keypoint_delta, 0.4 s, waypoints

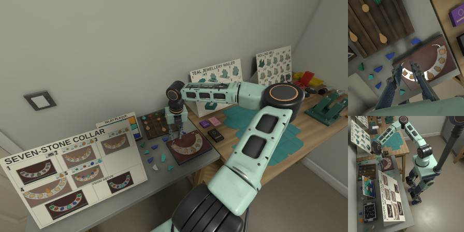R 10 625 516, 0 100 0, 98 0 20, 29. Base. Head -29 43. Camera 1556, 0 68 73, 100 0 0

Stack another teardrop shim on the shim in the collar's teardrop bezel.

R441507572503501495497501513 B500500500
